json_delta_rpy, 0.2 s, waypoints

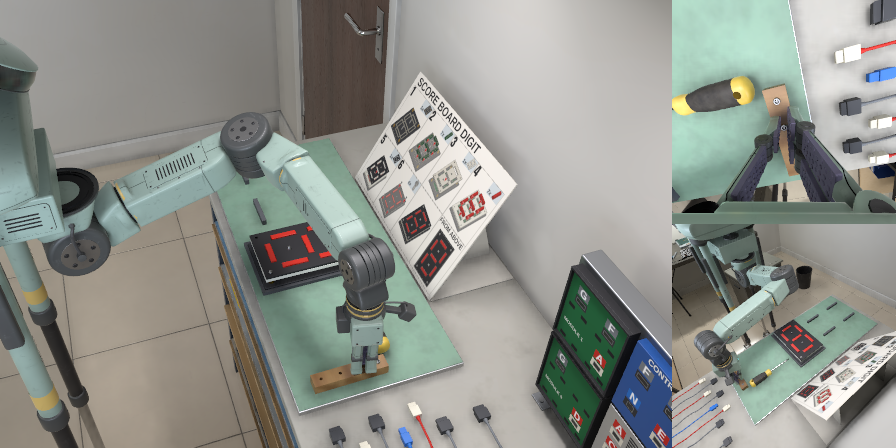R 660 -339 51, 1 0 -100, -26 -97 0, 8. Base. Camera 333 -1082 1115, 26 69 -67, 94 -34 0

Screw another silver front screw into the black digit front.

{"arm": {"position": {"x": -0.1, "y": 0.4, "z": 35.5}, "grip": 0.00}, "base": {"forward": 0.2, "left": 0.5, "turn_left": 0.0}}
